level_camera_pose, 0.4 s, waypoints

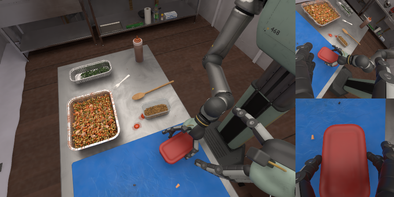R 111 683 231, -53 77 -35, -56 0 83, 92, tips 0 -57 145, 23 81 144, 0 52 147, -23 81 144. L 161 354 131, -43 60 67, 54 -43 72, 126, tips 0 76 145, 23 -74 147, 0 -74 147, -23 -74 147. Camera 772, -3 81 58, 100 4 0
R528671308447577465444500583092t500500500i500500500m500500500r500500500 L540588283457560567554457572126t500500500i500500500m500500500r500500500

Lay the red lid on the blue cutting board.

R532679298448577463443500582077t500519500m500472498 L540588283457561567554458572126
